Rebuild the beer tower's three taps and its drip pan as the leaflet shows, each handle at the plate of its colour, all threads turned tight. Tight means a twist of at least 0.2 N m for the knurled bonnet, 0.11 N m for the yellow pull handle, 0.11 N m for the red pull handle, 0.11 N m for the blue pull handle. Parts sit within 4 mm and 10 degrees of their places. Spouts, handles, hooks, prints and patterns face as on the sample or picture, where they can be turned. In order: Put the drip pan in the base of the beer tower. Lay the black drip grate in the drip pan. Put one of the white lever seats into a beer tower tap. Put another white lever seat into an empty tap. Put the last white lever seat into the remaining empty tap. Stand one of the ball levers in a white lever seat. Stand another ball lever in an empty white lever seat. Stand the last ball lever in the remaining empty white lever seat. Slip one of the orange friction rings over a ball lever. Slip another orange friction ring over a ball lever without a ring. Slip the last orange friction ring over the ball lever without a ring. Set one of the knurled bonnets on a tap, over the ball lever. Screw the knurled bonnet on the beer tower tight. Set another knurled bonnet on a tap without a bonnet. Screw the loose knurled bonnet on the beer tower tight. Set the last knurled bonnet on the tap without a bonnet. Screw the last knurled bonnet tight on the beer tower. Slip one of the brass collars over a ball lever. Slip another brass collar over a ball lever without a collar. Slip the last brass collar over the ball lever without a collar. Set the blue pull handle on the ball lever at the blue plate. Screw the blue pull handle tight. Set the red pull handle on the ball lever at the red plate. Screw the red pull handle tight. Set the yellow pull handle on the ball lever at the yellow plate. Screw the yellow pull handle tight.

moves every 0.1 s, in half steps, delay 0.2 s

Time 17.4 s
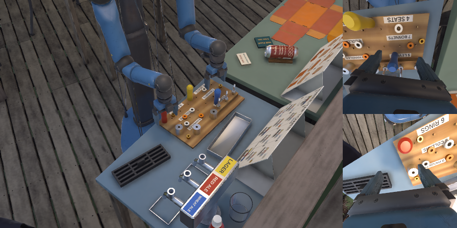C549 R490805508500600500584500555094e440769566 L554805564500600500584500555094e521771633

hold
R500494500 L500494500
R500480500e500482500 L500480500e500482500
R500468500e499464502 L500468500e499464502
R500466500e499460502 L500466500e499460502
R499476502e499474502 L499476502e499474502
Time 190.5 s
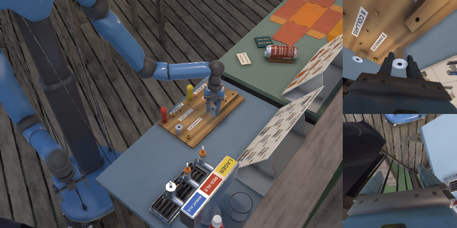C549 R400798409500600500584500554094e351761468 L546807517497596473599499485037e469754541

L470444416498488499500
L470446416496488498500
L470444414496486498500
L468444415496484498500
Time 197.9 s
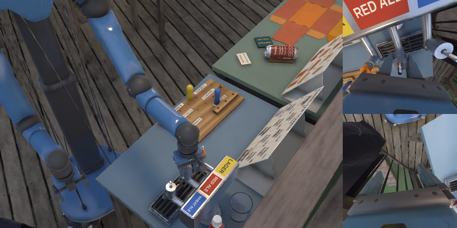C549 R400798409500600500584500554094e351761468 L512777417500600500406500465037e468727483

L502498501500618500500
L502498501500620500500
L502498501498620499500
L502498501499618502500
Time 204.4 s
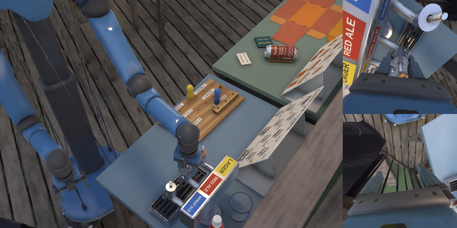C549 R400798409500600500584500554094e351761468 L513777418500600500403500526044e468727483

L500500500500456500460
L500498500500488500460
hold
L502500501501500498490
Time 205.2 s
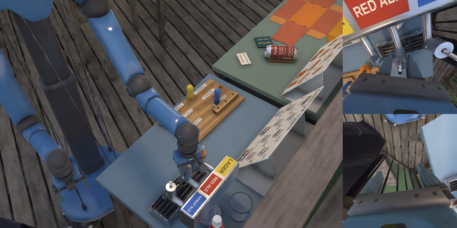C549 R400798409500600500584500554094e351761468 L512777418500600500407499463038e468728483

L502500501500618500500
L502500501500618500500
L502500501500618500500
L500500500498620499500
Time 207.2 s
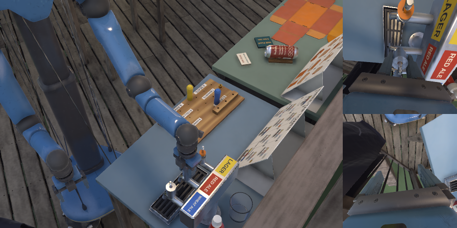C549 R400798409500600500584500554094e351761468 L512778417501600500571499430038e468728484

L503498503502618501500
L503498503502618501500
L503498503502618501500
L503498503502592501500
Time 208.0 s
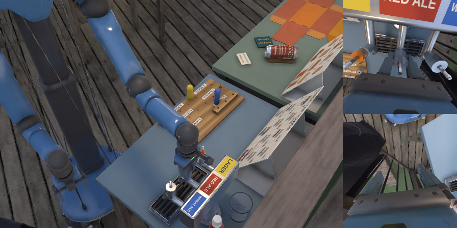C549 R400798409500600500584500554094e351761468 L512778417500600499432500427038e468728484

L502498501500500500506
hold
hold
hold
hold
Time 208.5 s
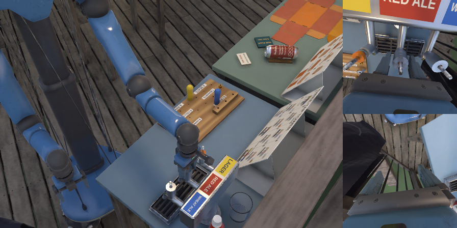C549 R400798409500600500584500554094e351761468 L513777418500600499431500428048e468728484

L500500500500490500500
L499500502502450501500
L499498502502406501500
L500498500501386498500
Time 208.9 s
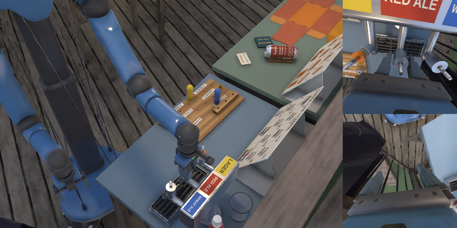C549 R400798409500600500584500554094e351761468 L513778418500600500433500426044e468728484

L500498500501382498500
L500500500500382500500
L500500500500380500500
L500500500500380500500
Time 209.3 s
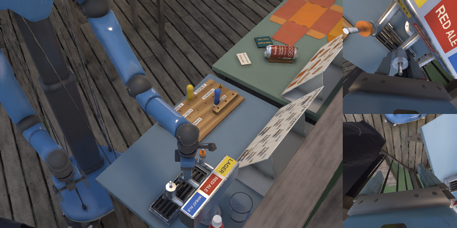C549 R400798409500600500584500554094e351761468 L513777418500600500506500400044e468727483

L500498500500382500500
L499498502500382500500
L499500502500382500500
L500500500500382500500
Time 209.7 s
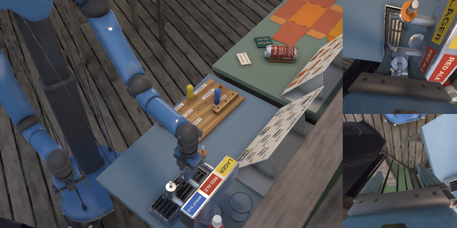C549 R400798409500600500584500554094e351761468 L513777418500600500582500443044e468727483

L500500500502382501500
L500498500502382501500
L500498500500382500500
L500498500501380498500
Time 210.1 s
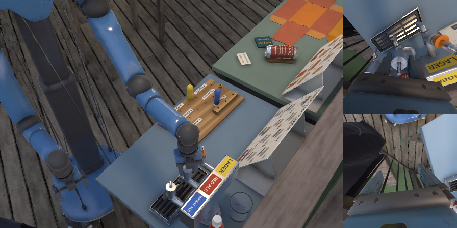C549 R400798409500600500584500554094e351761468 L513778418500600500598500518044e468727483

L499500502500380500500
L497500501500382500500
L499500502500382500500
L500498500500382500500
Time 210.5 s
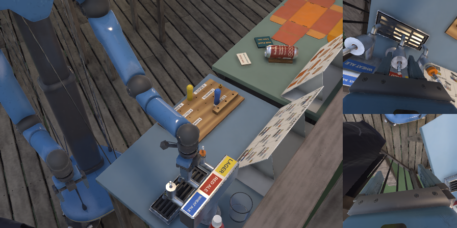C549 R400798409500600500584500554094e351761468 L513777418500600500547500588044e468727483

L500500500500382500500
L500500500500382500500
L500500500500382500500
L500498500500382500500
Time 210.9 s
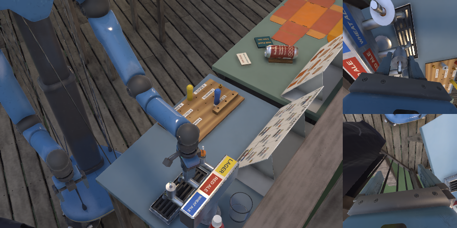C549 R400798409500600500584500554094e351761468 L513777418500600500450500587044e468728483

L499498502500382500500
L499498502501382498500
L500500500502390501460
L498500499500432500460
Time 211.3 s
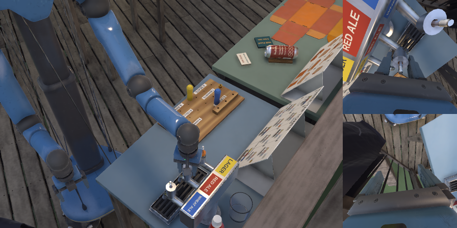C549 R400798409500600500584500554094e351761468 L513777418500600500401500515044e468728484

L500500500500476500460
L502500501500496500462
L502500501500508500500
L502500501500550500500
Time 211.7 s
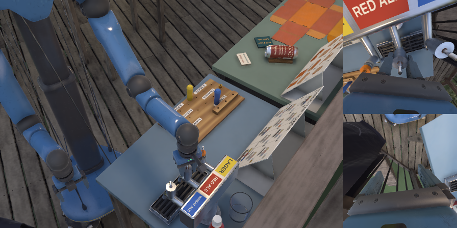C549 R400798409500600500584500554094e351761468 L512777418500600500407500463037e468727483

L502500501500594500500
L502500501500614500500
L502500501500618500500
L500500500500620500500
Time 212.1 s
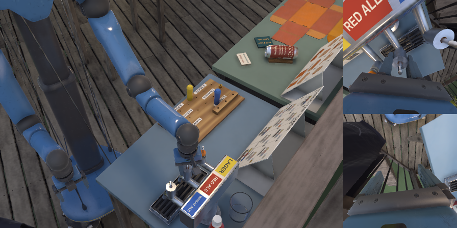C549 R400798409500600500584500554094e351761468 L512777418500600500401500488037e468727483

L500500500500620500500
L499500502499618502500
L499500502499618502500
L499500502499618502500
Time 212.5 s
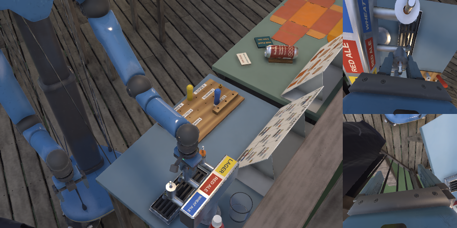C549 R400798409500600500584500554094e351761468 L513778418500600500437500578037e468727483

L499500502499618502500
L499500502499618502500
L499500502499620502500
L498500504499620502500
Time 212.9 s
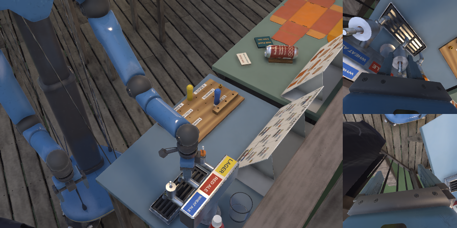C549 R400798409500600500584500554094e351761468 L513778417500600500521500598037e468727483

L500500504499618502500
L500500504501618503500
L500500504501618503500
L500500504501618503500
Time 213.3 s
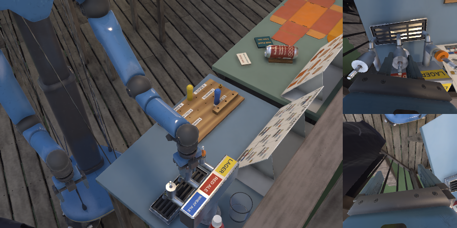C549 R400798409500600500584500554094e351761468 L513778417501600500584500554037e468728483

L500500504501618503500
L500500504502618501500
L502500505502618501500
L503500503502618501500
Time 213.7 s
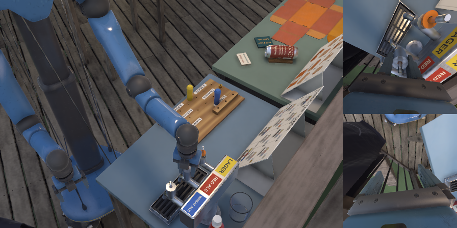C549 R400798409500600500584500554094e351761468 L512778417500600500590499457037e468728483

L503500503502618501500
L503500503502620501500
L503500503502620501500
L503500503500618500500
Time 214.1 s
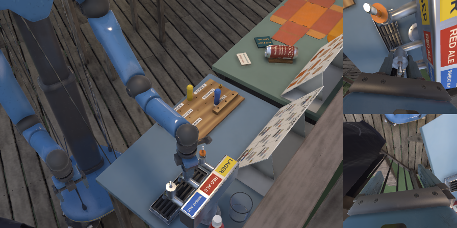C549 R400798409500600500584500554094e351761468 L512778417500600499534499406037e468728484

L503500503500610500500
L504500502500568500500
L504500502500524500500
hold
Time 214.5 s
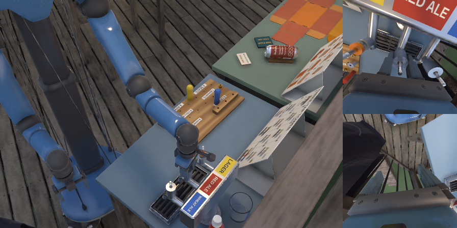C549 R400798409500600500584500554094e351761468 L512778417500600500440500420037e468728484

hold
L502498501500498500510
L502498501500498500507
hold
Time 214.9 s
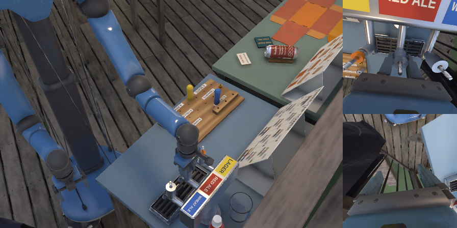C549 R400798409500600500584500554094e351761468 L512778418500600500431500427037e468728484

hold
L499500502500492500500
L500500500500454500500
L500500500502412501500
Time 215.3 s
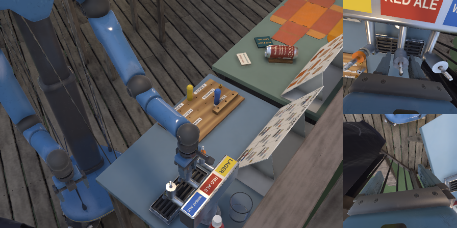C549 R401798409500600500584500554094e351761468 L513778418500600500432500426044e468728484

L500498500502392501500
L500498500501388498500
L500498500501388498500
L499500502500388500500
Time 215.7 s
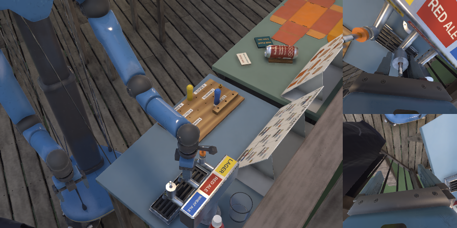C549 R400798409500600500584500554094e351761468 L513778418500600500491500400044e468727483

L499500502500388500500
L500500500500388500500
L498498499500388500500
L500498500500388500500
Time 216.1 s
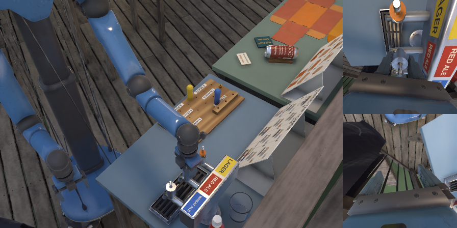C549 R400798409500600500584500554094e351761468 L513778418500600500561500421044e468728484

L500500500500388500500
L500500500500388500500
L499500502500388500500
L499500502502390501500
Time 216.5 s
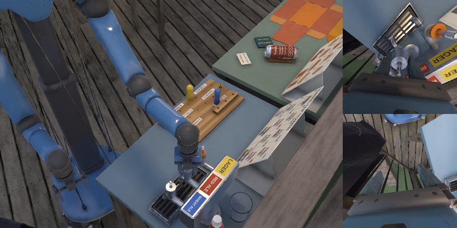C549 R400798409500600500584500554094e351761468 L513778418500600500600500504044e468728484

L500500500502388501500
L500498500500388500500
L500498500500388500500
L500498500500388500500
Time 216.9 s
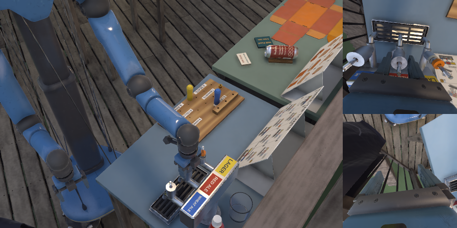C549 R400798409500600500584500554094e351761468 L513778418500600500563500578044e468727483

L500498500501390498500
L499500502501398498460
L499500502500434500460
L500500500500476500460
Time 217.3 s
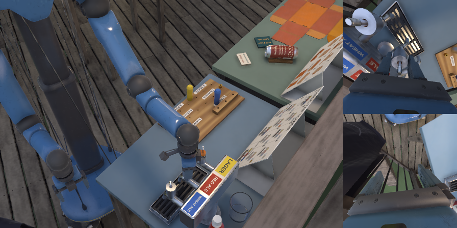C549 R400798409500600500584500554094e351761468 L513778418500600500494500600044e468727483

hold
L500498500500502500461
hold
L499498502500508500500
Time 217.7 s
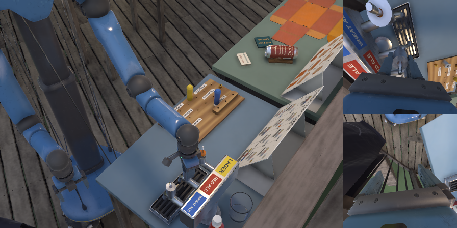C549 R400798409500600500584500554094e351761468 L513778418500600500465500594037e468727483

L499498502500546500500
L499498502500586500500
L499498502499604502500
L499498502499608502500
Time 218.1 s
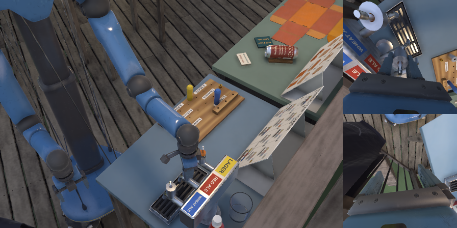C549 R400798409500600500584500554094e351761468 L513778417500600500489500599037e468727483

L498498504499610502500
L498498504499610502500
R499498502 L498498504499608502500
L498498504499608502500
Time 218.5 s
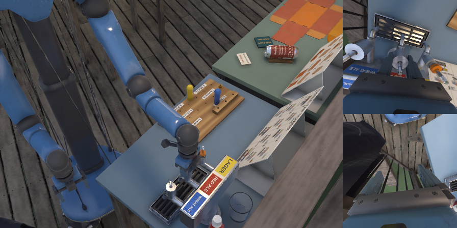C549 R400798409500600500584500554094e351761468 L513778417500600500557500582037e468727483

L500498504499608502500
L500498504499610502500
L500498504499610502500
L500498504499608502500
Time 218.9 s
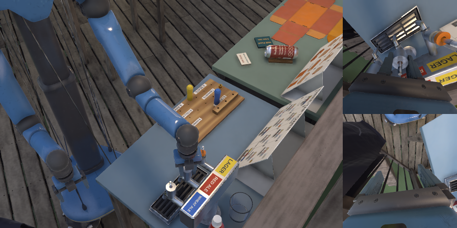C549 R400798409500600500584500554094e351761468 L513778417501600500599499514037e468728483

L502498505502608501500
L502498505502608501500
L502498505502608501500
L502498505502610501500
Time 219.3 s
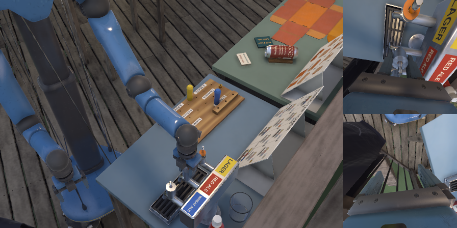C549 R400798409500600500584500554094e351761468 L512778417500600500577499436037e468728483

L505498504502612501500
L501500503500606500500
L498500504499566502500
hold
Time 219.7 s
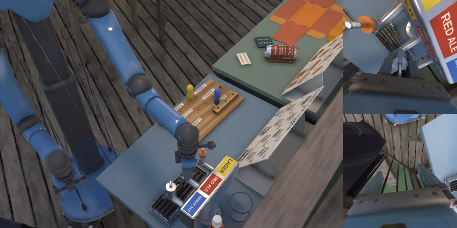C549 R401798409500600500584500554094e351761468 L513778417501600500506500400037e468728484

hold
L496498505500504500500
L496498505500504500510
hold
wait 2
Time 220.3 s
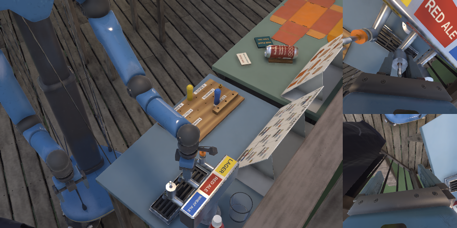C549 R401798409500600500584500554094e351761468 L513778417500600500478500402038e468728483

L497496501
L500488500
L501474498
L501454498
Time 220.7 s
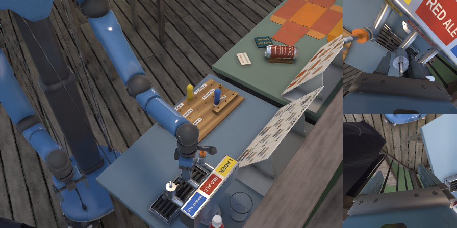C549 R400798409500600500584500554094e351761468 L513778418500600500477500403048e468728484

L500440500
L497444501
L492460503
L481488503
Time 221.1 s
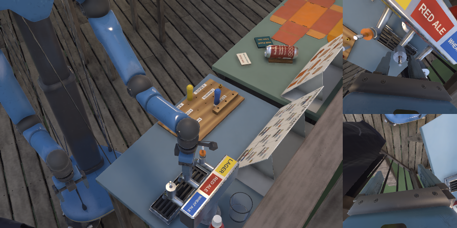C549 R400798409500600500584500554094e351761468 L513769417500600500477500403048e469726483

L470516504502496501500
L449546510501486503500
L433562514499476506500
L427572526497466507500
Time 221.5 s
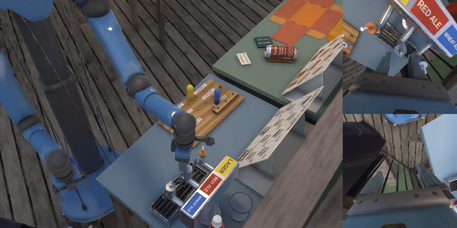C549 R400798409500600500584500554094e351761468 L509766418500600500478500402048e467728483

L433572542495460506500
L445568563491454509500
L462560579486446511500
L481548590484440512500
